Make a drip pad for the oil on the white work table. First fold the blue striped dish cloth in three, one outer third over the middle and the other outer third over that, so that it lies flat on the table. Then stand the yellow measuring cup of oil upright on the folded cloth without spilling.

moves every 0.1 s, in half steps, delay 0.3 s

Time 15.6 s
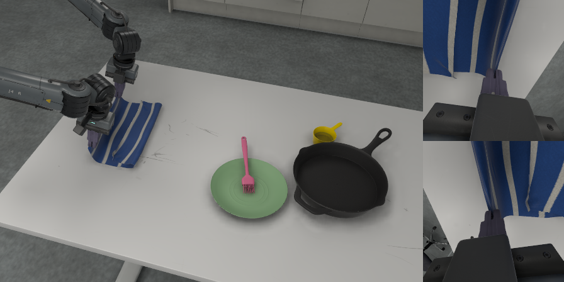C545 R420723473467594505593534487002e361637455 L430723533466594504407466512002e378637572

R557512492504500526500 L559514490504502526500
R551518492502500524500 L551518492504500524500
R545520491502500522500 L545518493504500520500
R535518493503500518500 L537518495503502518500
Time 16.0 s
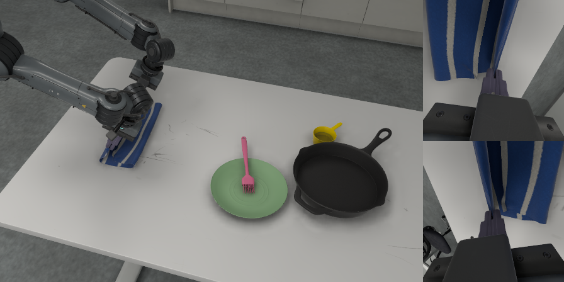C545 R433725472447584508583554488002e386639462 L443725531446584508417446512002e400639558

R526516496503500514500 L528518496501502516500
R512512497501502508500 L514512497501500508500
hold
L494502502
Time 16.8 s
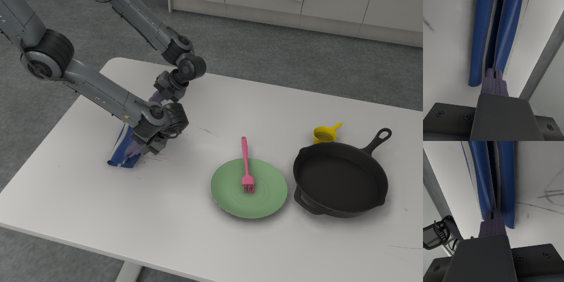C545 R442729470434574510574567489002e409634456 L452729529434574510426433511002e424635554

hold
hold
hold
hold
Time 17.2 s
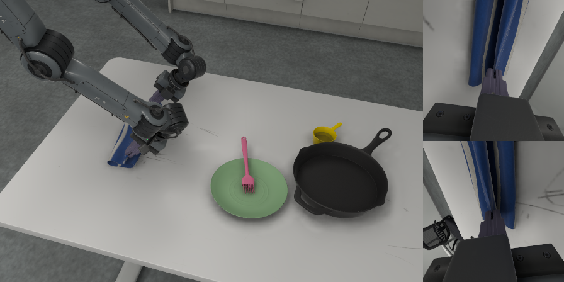C545 R442729470434574510573567489002e410634456 L452729529434575510426433511002e424635554

hold
R504498500500500498500 L506498498
R512494497 L514494497500500498500
R526486496497500490500 L528486496499500490500
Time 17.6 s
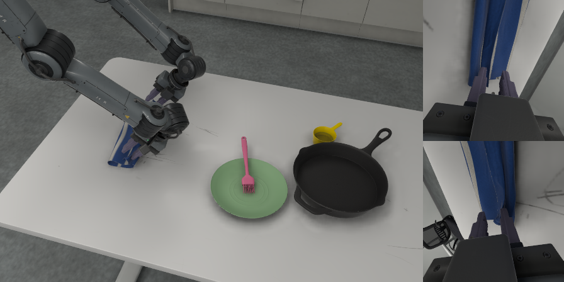C545 R442729470434574510573567489025e410634456 L452729529434574510426433511025e424635554

R543476493496500474500 L541476493496500476500
R524472498495498465500 L522472498495500465500
R482470501493500463500 L482472503495500463500
R449482506493500463500 L449482508495500463500
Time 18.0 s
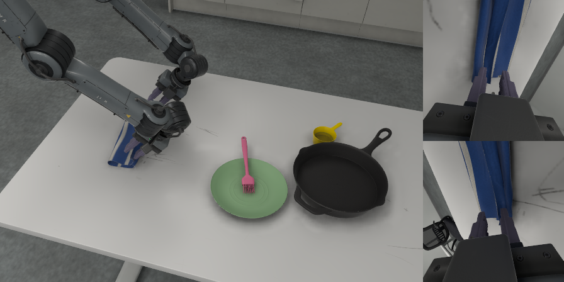C545 R448726469442581509580559488025e406635457 L459726528441580509420441512025e421636555

R437498507493500463500 L437498511493500463500
R447510508495500463500 L445510508493500463500
R459514507495500463500 L460514505495500463500
R474514504495500463500e430486388 L474514504493500463500
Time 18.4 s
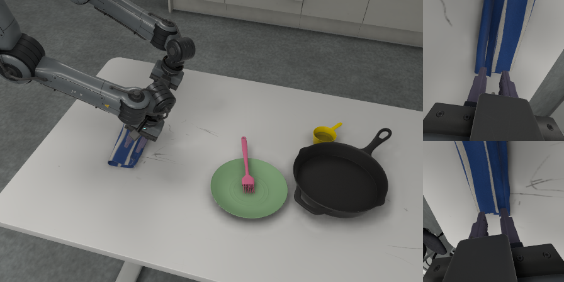C545 R441722470467594504593533485025e379640457 L451722530466594505407466514025e395639564

R486510503495500463500e459478377 L486510501493500463500
R492506503496500472500 L492506501494500471500
R498504500499500486500
R502502498 L502500500
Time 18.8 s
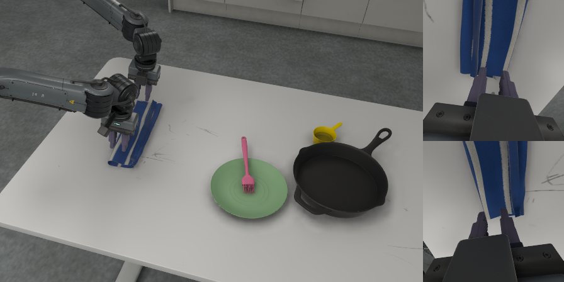C545 R434724471490600501598510485025e365637433 L445724530491600502402490515025e388637588

hold
hold
hold
R496506500500500500540 L494508504500500500540
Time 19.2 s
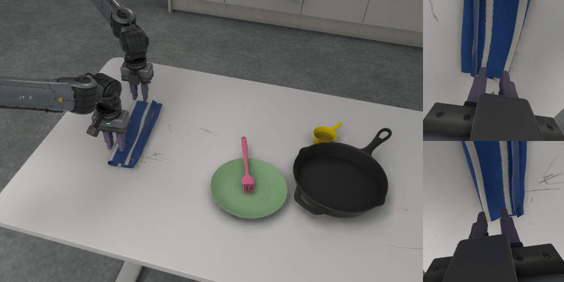C545 R434725471500600500599500485025e364635427 L444725530500600500401500515025e389636593

R492514499500500500540 L486514505500500500540
R488520501500500500540 L480520504500500500540
R488524501500500500540 L482522503500500500540e498500504
R490524501500500500527 L488524503500500500540e498500502
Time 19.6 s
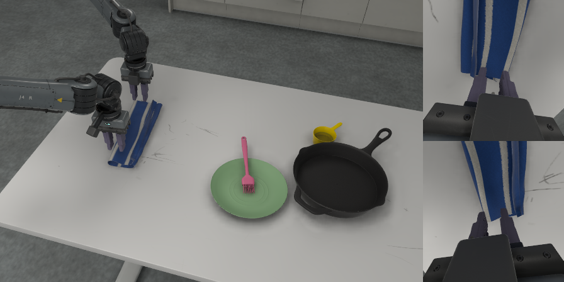C545 R433726471500600500599500485025e364635427 L443726531500600500401500515025e389636594

R492524501 L490524501500500500527e502500500
R496522502 L496522502
R500520500 L500520502
R504514498 L502514500
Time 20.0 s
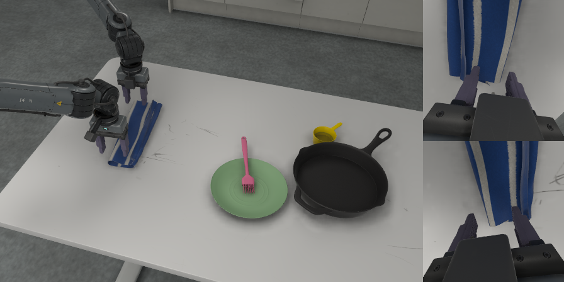C545 R430731472500600500599500485068e366635425 L439731531500600500401500515062e389636594

R506508498 L506508498
R510504499 L512504497
R516502497 L516502497
R518496497 L516496497
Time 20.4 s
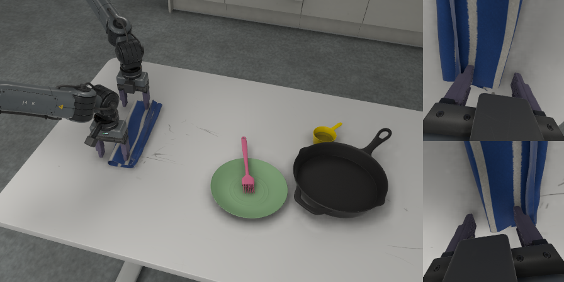C545 R431735472500600500599500485068e368635426 L439735531500600500401500515068e390636593

R516494497 L516494497
R514492497 L516492497
R516490497 L516490497
R516492499 L516492497
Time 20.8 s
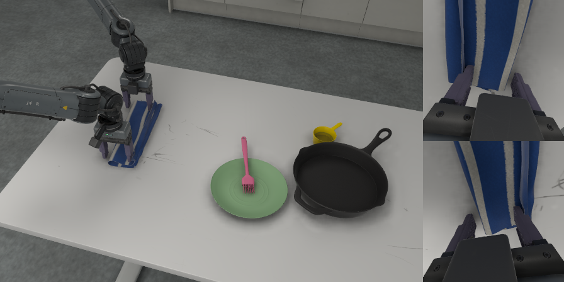C545 R434734471500600500599500485068e369636427 L443734531500600500401500515068e392637591

R514496499 L514498497
R512500497 L514500497
R510502497 L514500497
L510500499
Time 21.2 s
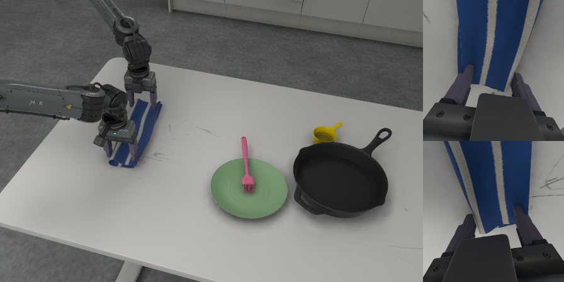C545 R438733471500600500599500485068e371637428 L447733530500600500401500515068e393637590

hold
hold
hold
hold
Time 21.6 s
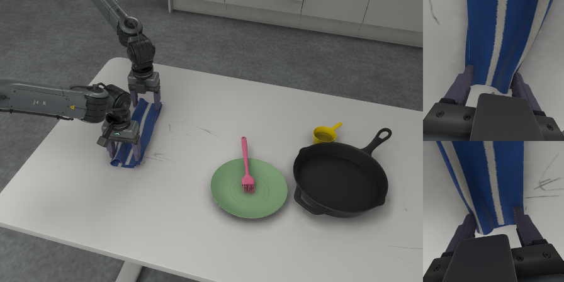C545 R439733470500600500599500485068e372637429 L449733530500600500401500515068e394638589

R500500500500500500512 L500500500500500500512
hold
hold
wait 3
R500494500 L500496500
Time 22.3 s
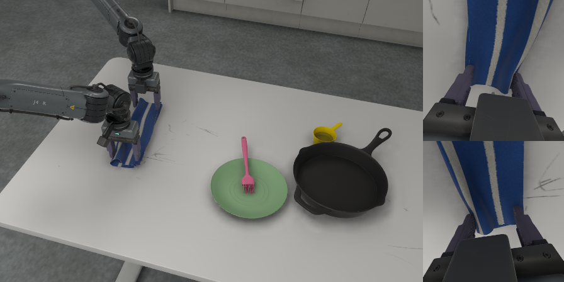C545 R439733470500600500599500485073e372637429 L449733530500600500401500515072e394638589

R498486500 L498486500
R496480500 L496480502
R498478500 L498478502
R498484500 L500484500
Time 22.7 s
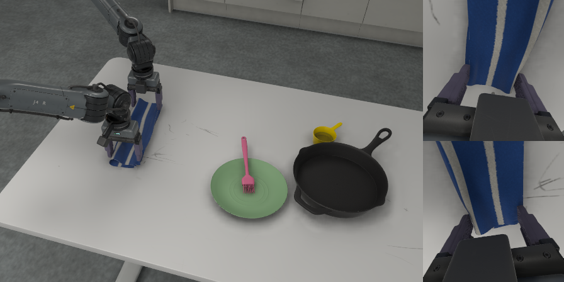C545 R439732470500600500599500485080e371637428 L449732530500600500401500515080e393638589

hold
hold
R502500500
hold
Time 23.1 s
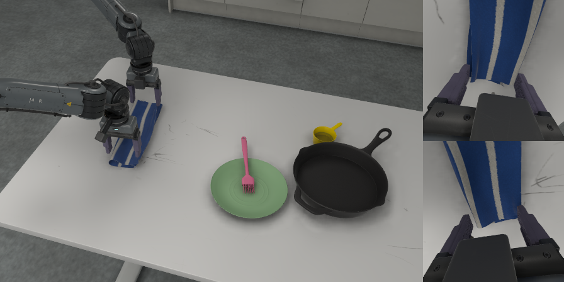C545 R438728470500600500599500485080e369636428 L448728530500600500401500515080e392637590

hold
R500500500500500500481 L500500500500500500486
hold
hold
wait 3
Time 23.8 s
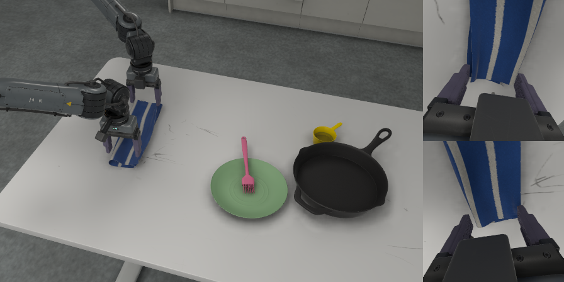C545 R439728470500600500599500485079e369636429 L448728530500600500401500515080e392637590

R500500498 L500500502
R498506494 L501506512
R497514490 L500512522
R501518492 L503518518
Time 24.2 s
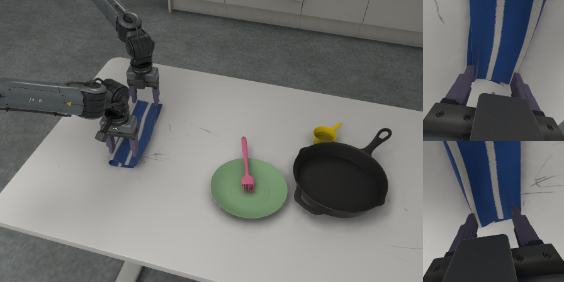C545 R439728470500600500599500485061e369636429 L448728530500600500401500515066e392637590

R504520494 L506520506
R506518498 L508518499
R502518500 L504518498
R500518500 L500518500
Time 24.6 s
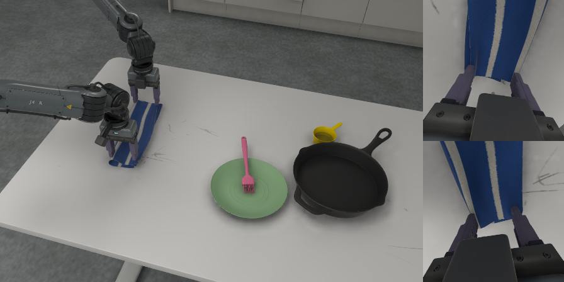C545 R439732469500600500599500485061e371636428 L449732534500600500401500515066e392637591

R500514500 L500514500
R500508500 L500508498
R498502500 L498500500
R498484498 L498484502
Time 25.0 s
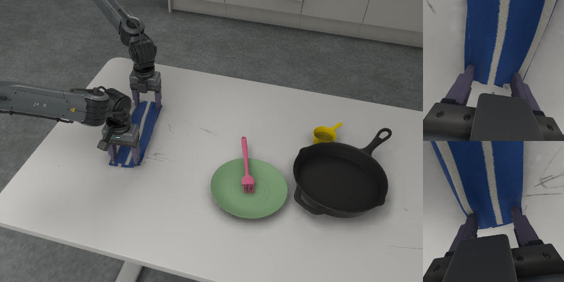C545 R440735469500600500599500485061e373637428 L450735533500600500401500515066e394638590

R498460500500500500505 L498462502500500500504
R498430502 L500430500
R500408502500500500514 L500406500500500500512
R500398500 L500396500
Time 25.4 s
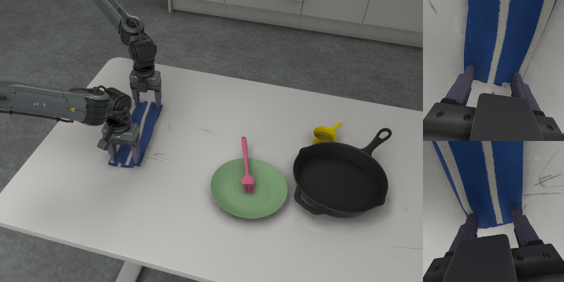C545 R439729469500600500599500485061e371637428 L449729533500600500401500515066e392637591

R502396500500500500523 L500396500500500500508
R500400500 L500402500
R500410500498500502510 L500410500502500502508
R500434498 L500434500
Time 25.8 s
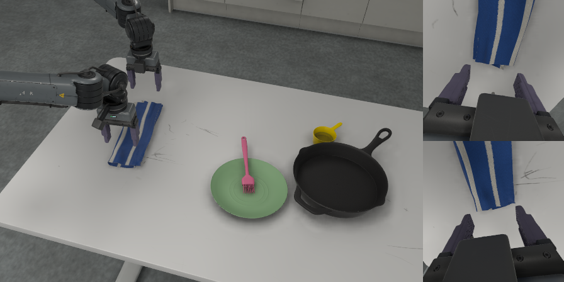C545 R439707469501600501599500485085e360637437 L449707533500600499401501515086e382636589

R500458498 L500458498500500500500
R500480500 L500480498
R500494500500500500500 L500494500
hold
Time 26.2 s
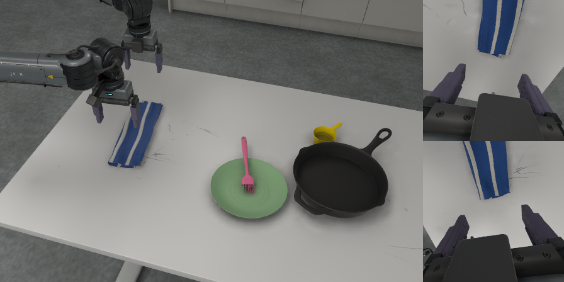C545 R439695468500600500599500485094e355636453 L449695533500600500401500515094e375635582

R500500500
hold
B500501495
B502502487
B504504477
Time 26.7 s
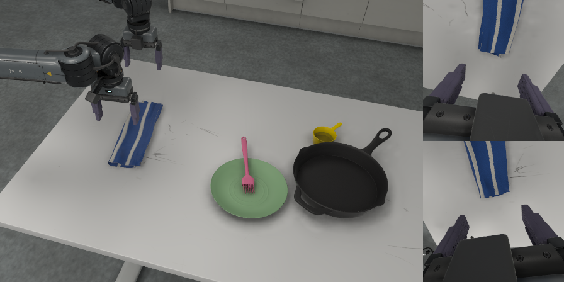C545 R439694468500600500599500485094e355636454 L449694533500600500401500515094e375635582

B506505468
B507506460
B509508453
B510509445
